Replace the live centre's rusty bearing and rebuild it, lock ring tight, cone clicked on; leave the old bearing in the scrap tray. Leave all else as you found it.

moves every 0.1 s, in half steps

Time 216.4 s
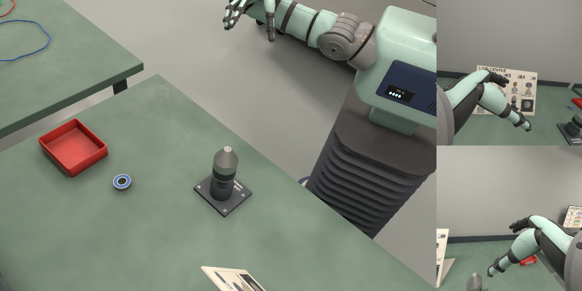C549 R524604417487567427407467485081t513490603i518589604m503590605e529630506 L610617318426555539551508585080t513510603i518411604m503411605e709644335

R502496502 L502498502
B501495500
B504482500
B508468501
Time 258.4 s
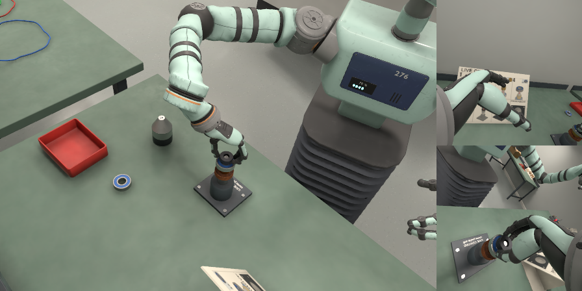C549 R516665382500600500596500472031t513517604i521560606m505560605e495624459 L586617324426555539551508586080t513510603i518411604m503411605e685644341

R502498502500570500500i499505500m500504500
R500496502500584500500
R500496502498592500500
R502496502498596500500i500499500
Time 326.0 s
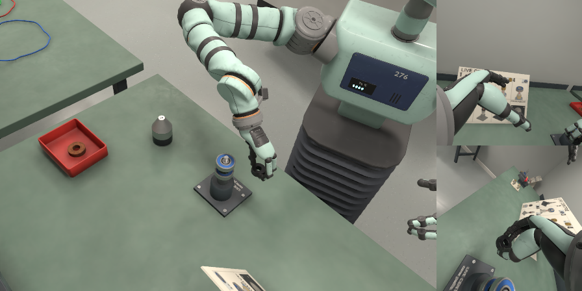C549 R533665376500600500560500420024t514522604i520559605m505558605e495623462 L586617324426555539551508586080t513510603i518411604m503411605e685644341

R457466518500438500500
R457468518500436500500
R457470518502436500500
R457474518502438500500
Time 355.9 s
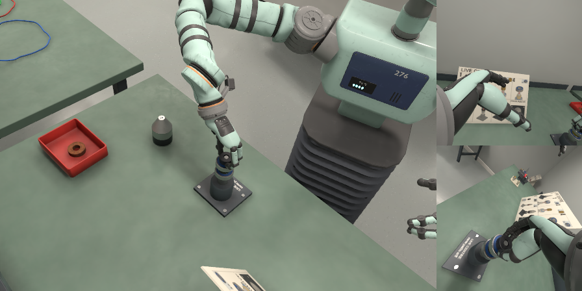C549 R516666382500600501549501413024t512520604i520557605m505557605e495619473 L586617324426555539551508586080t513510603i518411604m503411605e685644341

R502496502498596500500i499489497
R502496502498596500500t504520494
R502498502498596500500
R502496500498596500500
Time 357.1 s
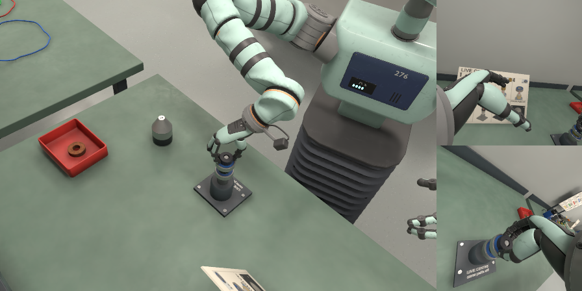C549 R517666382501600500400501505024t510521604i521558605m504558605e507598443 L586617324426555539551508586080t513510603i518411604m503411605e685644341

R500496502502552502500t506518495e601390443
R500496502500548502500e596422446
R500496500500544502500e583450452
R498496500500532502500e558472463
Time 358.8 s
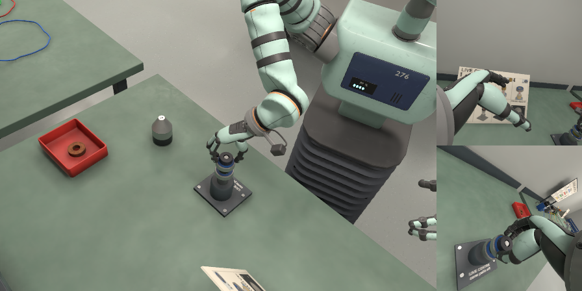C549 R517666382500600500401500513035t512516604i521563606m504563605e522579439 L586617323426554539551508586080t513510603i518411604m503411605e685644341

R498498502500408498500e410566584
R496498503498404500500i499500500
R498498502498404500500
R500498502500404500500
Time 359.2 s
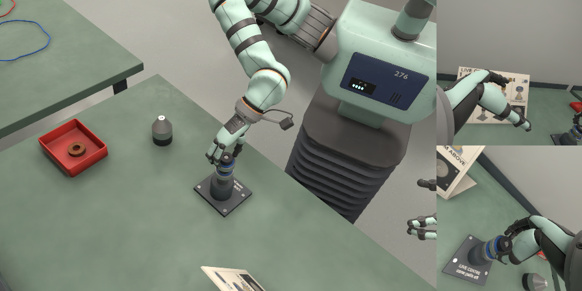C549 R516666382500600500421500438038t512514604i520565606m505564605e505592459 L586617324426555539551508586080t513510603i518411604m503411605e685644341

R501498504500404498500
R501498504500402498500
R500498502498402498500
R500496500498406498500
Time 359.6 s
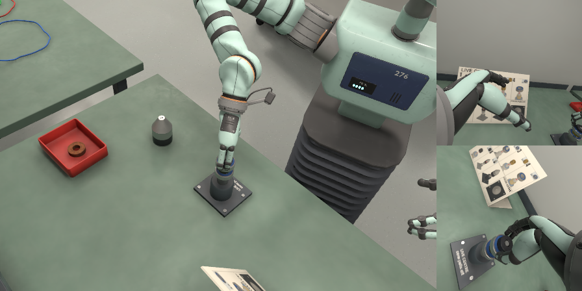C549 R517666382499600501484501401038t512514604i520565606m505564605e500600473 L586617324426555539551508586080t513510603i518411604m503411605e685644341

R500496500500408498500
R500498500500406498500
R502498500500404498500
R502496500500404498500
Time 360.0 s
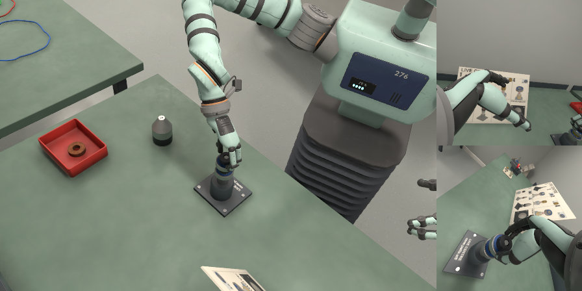C549 R516666382499600501544501410038t512514604i520565606m505564605e498606472 L586617324426555539551508586080t513510603i518411604m503411605e685644341

R504496501499404496500
R504496501499410496500
R506496499502418498500e490560433
R506498501502434500500e490586443
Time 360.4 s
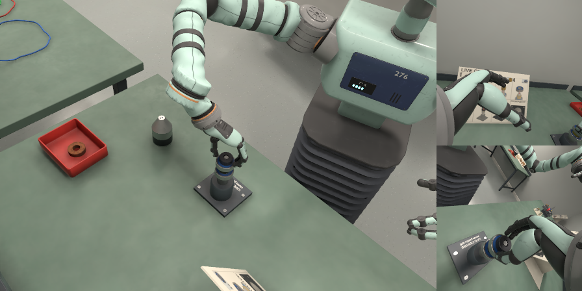C549 R517665382499600500594500467038t512514604i520565606m505564605e497614459 L586617324426555539551508586080t513510603i518411604m503411605e685644341

R502500502502454500500e494584456
R500498502500474498500
Re501522484
hold
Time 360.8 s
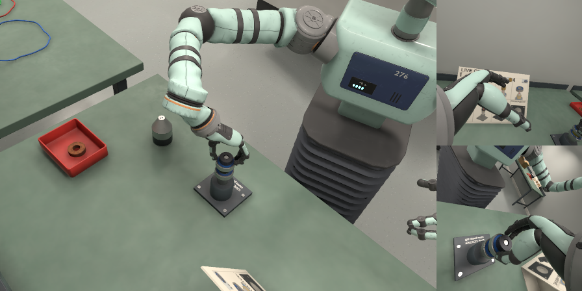C549 R516666382500600499599500489038t512514604i520565606m505564605e496625454 L586617324426555539551508586080t513510603i518411604m503411605e685644341

hold
R502498502502502500500t500502500i500497500m500498500
R502498502502504500500t500505500i500495500m500495500
R502498502500504500500i500494500
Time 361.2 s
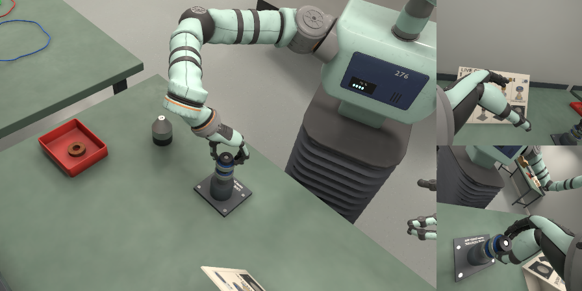C549 R517666382500600500599500487034t512516604i520562606m505562605e496625454 L586617324426555539551508586080t513510603i518411604m503411605e685644341

R503496504500504500500t500504500i500494500m500495500
R503496504500506500500t500499500i500495500m500495500
R502496502500508500500t501504499i500497499m500499499
R500496502500518502500t502514497i499494498m500496498
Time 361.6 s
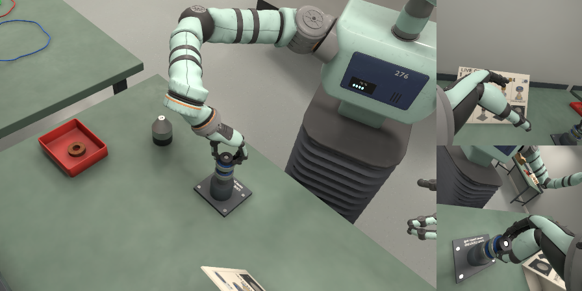C549 R517666382500600500599500483028t512517604i520557606m505558605e496625456 L586617324426555539551508586080t513510603i518411604m503411605e685644341

R500498502498530500500t503522494i499491497m500492497
R502496502498550500500t503523493i499489496m499490496
R502496502500572500500t503524493i498487497m499489497
R502496502500588500500t503525492i498487496m499489496
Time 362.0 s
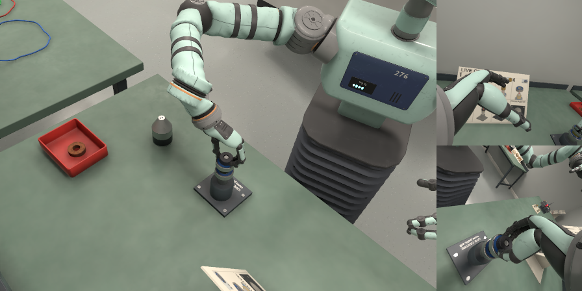C549 R516666382500600500589500454024t512520604i521557605m505557604e495623465 L586617324426555539551508585080t513510603i518411604m503411605e685644341

R500496502500600500500m500489496
R500496500498606500500t504526491i498486496
R502496500498606500500
R502496502498604500500
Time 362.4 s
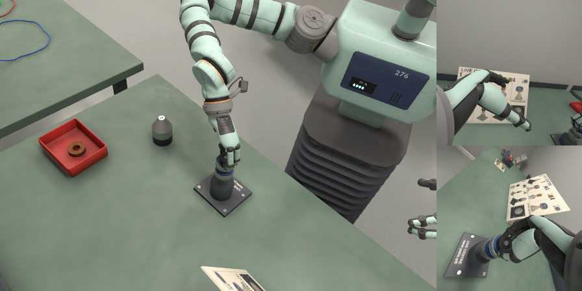C549 R516666382499600501533501405024t512520604i521556605m505556605e496617476 L586617324426555539551508586080t513510603i518411604m503411605e685644341

R502496502500604500500
R502496502500606500500t504524492i497487496m500490496
R502496500498606500500t504523493i498488496
R502496500498606502500t504522493e506484420
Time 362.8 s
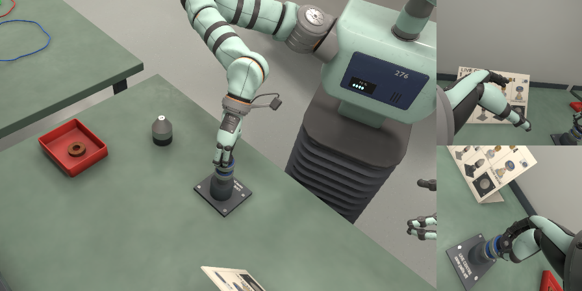C549 R516666382501600501455501411024t511520604i520556605m505557605e496614469 L586617324426555539551508586080t513510603i518411604m503411605e685644341

R500496500500604502500t505521494m500491497
R500496500502596502500i498489497
R502496502503584504500t505520494i497490497m500492497
R502496502503574504500
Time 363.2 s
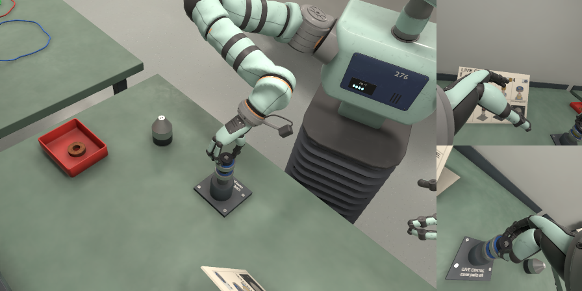C549 R516666382501600499404501473024t510520604i521556605m505557605e500609452 L586617324426555539551508586080t513510603i518411604m503411605e685644341

R504498501502566502500t506520494e541446434
R504498501502558500500t507522494i498489497m500491497e568400439
R503498504502552500500t509524492i498487496m499488496e593378442
R501496504502546502500t510524492m499487495e596402446
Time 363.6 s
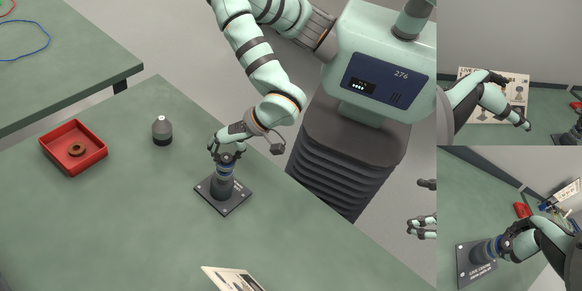C549 R516666382501600499401501517023t508521604i521556605m506558605e513589440 L586617324426555539551508586080t513510603i518411604m503411605e685644341

R501496504502542502500i497486496e586434450
R501494504500538502500t511523492e570458459
R501494504500532502500e555474466
R501494504500520500500t513522493i496488496m500488496
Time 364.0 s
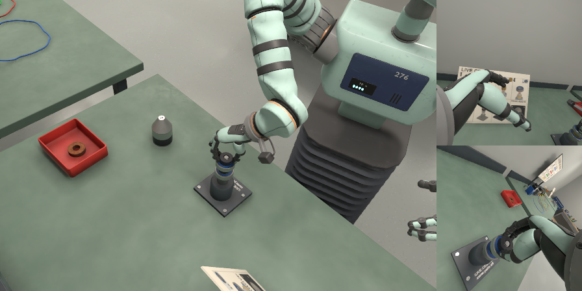C549 R516666382500600500409500541023t507521604i521556605m505558605e528579432 L586617323426555539551508586080t513510603i518411604m503411605e685644341

Rt513520493m500489496
Rt513519494i497489496
Rt513518495i498489497m499490497
Rm499491497
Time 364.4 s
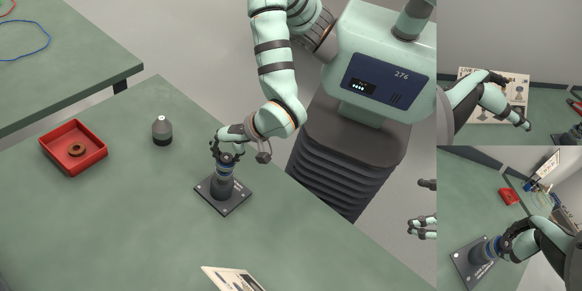C549 R516666382500600499411500545024t509520604i520556605m506557605e529578432 L586617324426555539551508586080t513510603i518411604m503411605e685644341

Rt512519494
Rt507512497i498493498m499495498
R500496502500500500500t501502500i499499500m500499500
R500496502500498500500t500499500i500501500m500501500
R500496502500494500500t500499500i500501500
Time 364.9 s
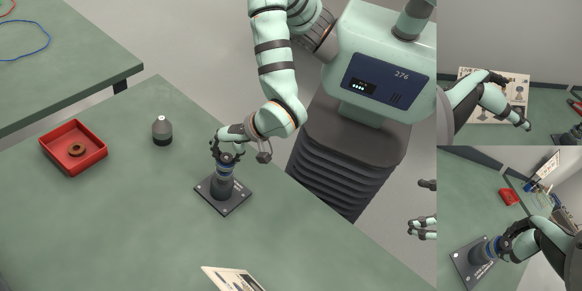C549 R516666382500600500410500545027t509519604i520558606m506558605e529578432 L586617324426555539551508586080t513510603i518411604m503411605e685644341

R500496502500490500500t500498500i500502500m500502500
R500496502500480500500t500498500i500502500m500502500
R500498502500464500500t501495500i500505500m500506500
R500498502500444500500t502497500m500504500
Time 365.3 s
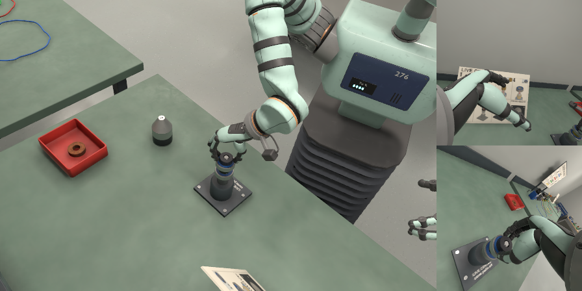C549 R516666382500600500404500529033t509516604i521561606m506562605e526578435 L586617323426555539551508586080t513510603i518411604m503411605e685644341

R501498504500438500500t503498500m500502500e453518543
R501498504500454500500t502500500e454524537
R498498502500460500500
R500498500500446500500e444542549
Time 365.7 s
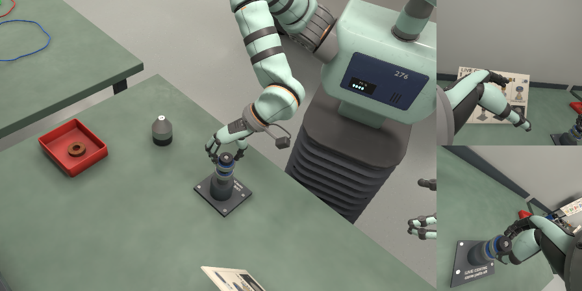C549 R516666382500600500401500489037t512514604i521564606m506564605e517582444 L586617324426555539551508586080t513510603i518411604m503411605e685644341

R502498502500436500500
R499498504498446500500
R499496504498464498500
R502496502500482498500
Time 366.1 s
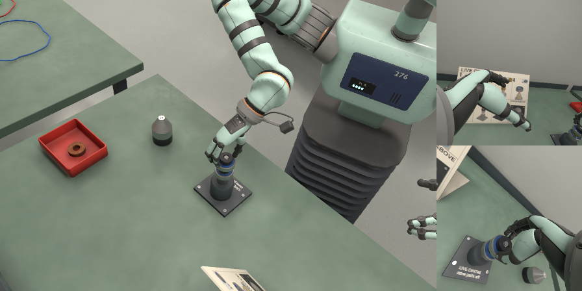C549 R516666382500600500411500454037t512514604i521564606m506564605e508590455 L586617324426555539551508586080t513510603i518411604m503411605e685644341

hold
R502498500
R500498502
hold
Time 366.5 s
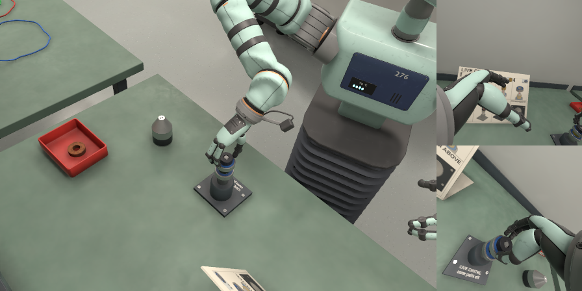C549 R516666382500600500413500450037t512514604i521564606m506564605e507590455 L586617323426555539551508586080t513510603i518411604m503411605e685644341

hold
R501496504
R501496504
hold
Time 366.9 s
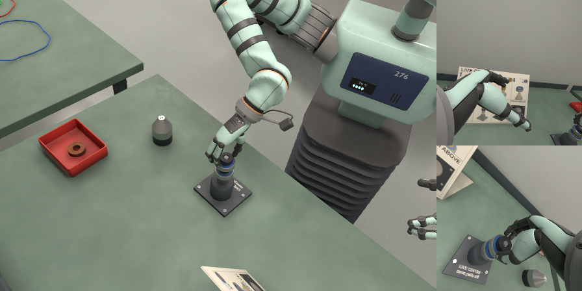C549 R516666382500600500413500450037t512514604i521564606m506564605e507590456 L586617324426555539551508586080t513510603i518411604m503411605e685644341

R500498502
hold
Rt501502501i499497500m500498500
Rt501507501i499493500m500495500
R502496502500502500500t501505500m500495500
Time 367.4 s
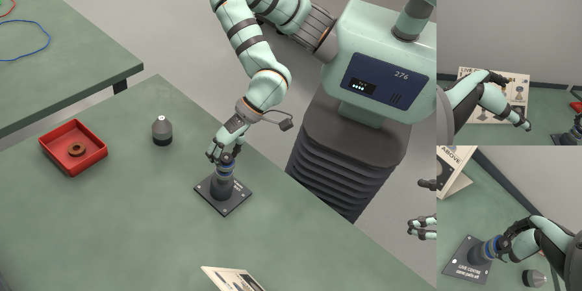C549 R516666382500600500413500450030t513517605i520559606m506561605e507590456 L586617324426555539551508586080t513510603i518411604m503411605e685644341

R502496502500504500500i500493500m500495500
Rt500500499i500498500m500495500
R500498502500502500500t501509498i500495498m500497499
R500498502500504500500t502520495i499491497m499494497
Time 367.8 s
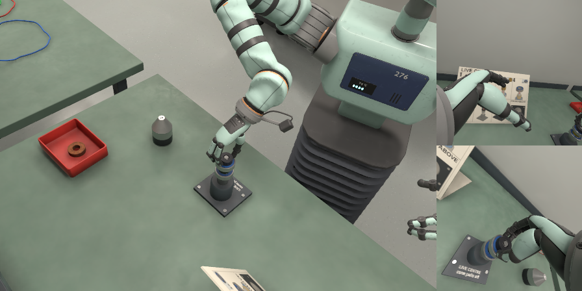C549 R516666382500600500412500452026t513518604i520557605m506557605e507590455 L586617324426555539551508586080t513510603i518411604m503411605e685644341

R503496504500504500500t503529490i498487495m499490495
R502496502498504500500t503529490i498487496m499490496
R500496502498506500500t502522494i498489497m500492497
R498496502500508500500t502520494
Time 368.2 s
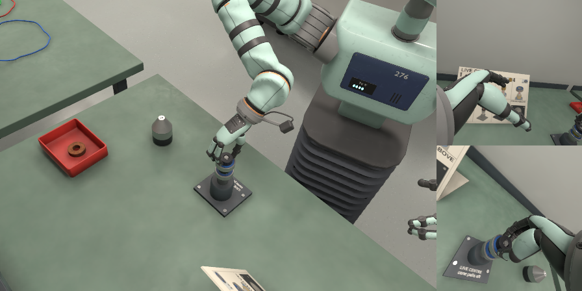C549 R516666382500600500410500456024t512520604i520557605m505557605e508589454 L586617324426555539551508586080t513510603i518411604m503411605e685644341

R500496502500512500500
R500496502500518500500t502522493
R500496502500526500500t503525492i498487496m500490496
R498496502500536502500t505527491i498486496m500489496
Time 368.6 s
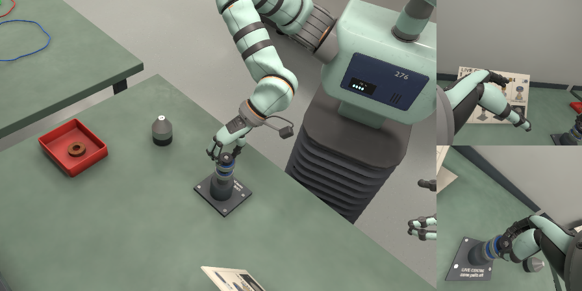C549 R516666382500600500404500471024t509520604i520556605m505557605e510587451 L586617323426555539551508586080t513510603i518411604m503411605e685644341

R499496504500540500500
R499496504500542500500t508527491
R499496504500542500500t510527491
R499496506500542500500
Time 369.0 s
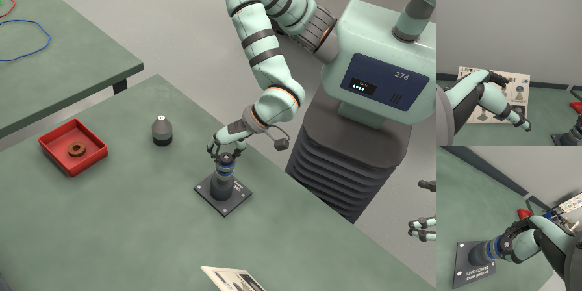C549 R516666382500600500400500502022t505521604i521555605m506557605e516584443 L586617323426555539551508586080t513510603i518411604m503411605e685644341

R499496506500542500500t515526491m499488495
R501496504500540500500
R502496502502540500500t516525491m499491496
R502496500502538500500e540486462
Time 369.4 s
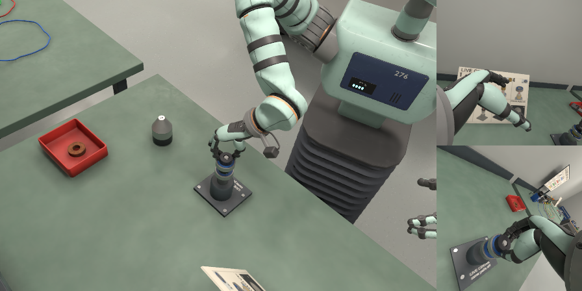C549 R516666383500600500405500532020t505522603i520556606m505554603e521582437 L586617324426555539551508585080t513510603i518411604m503411605e685644341

R499496496500532500500t517523492i497486495m499494498e546480465
R499496494498526502500
R499494494498516500500e523494482
Rt519522493m500496499
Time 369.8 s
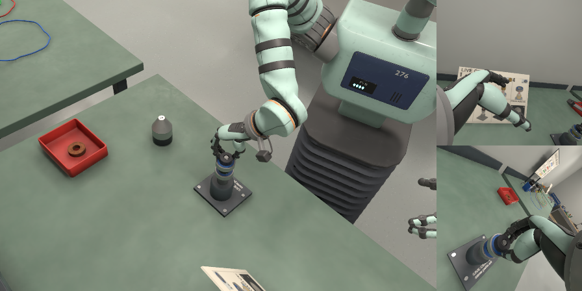C549 R516666383500600500411500546018t505523603i520556605m505553603e529578432 L586617324426555539551508585080t513510603i518411604m503411605e685644341

R497496494500502500500t518521493
Rt518520493m500497499
R500498500500500500500t517518494i498488496m500498499
hold
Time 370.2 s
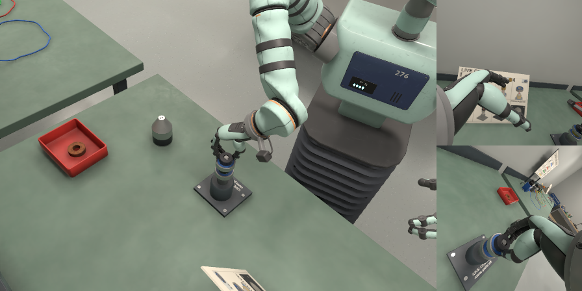C549 R517666384500600500411500545018t505524603i520556605m505553603e529578432 L586617324426555539551508586080t513510603i518411604m503411605e685644341

Rt517517495
hold
Rt514516495
R497496494t508508499i499494499m500499500
R497496492500498500500t499500500i500501500m500501500
R497496492t501499500
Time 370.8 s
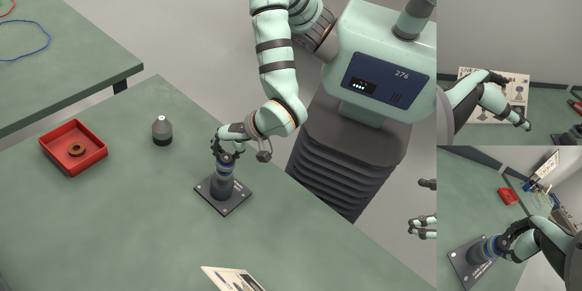C549 R516666383500600500411500545020t504523603i520557606m505553604e529578431 L586617324426555539551508586080t513510603i518411604m503411605e685644341

R499496494500496500500t502499500i500502500m500502500
R500482498t503499500i500502500m500502500
R500460500500500500500t503498500i500503500m500502500
R492452514502488502500t506492501i500508500m501509501
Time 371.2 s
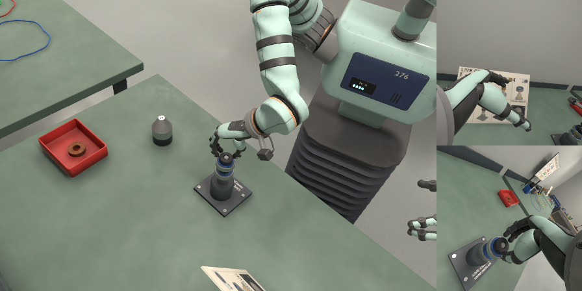C549 R516664382500600500410499544025t504520603i520559606m504557604e530576433 L586617323426555539551508586080t513510603i518411604m503411605e685644341

R479460532509464504500t506486501i500513500m501515501
R472476546514448508500t505483501i500516500m501519501e450506562
R468494549514444508500t503483500i500517499m500518500e423536569
R468504547514442508500t502488500i500510499e418554574
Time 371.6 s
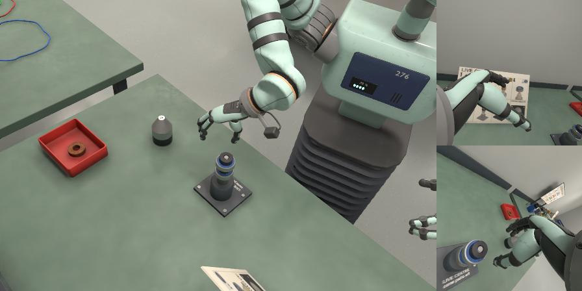C549 R512657389495600507401493516057t511505604i520575606m505574605e520577447 L586617324426554539551508586080t513510603i518411604m503411605e685644341

R468508547514442510500e423564581
R470506546514442510500t501498500m500502500e431572588
R470504546514442508500
R470504548514442508500
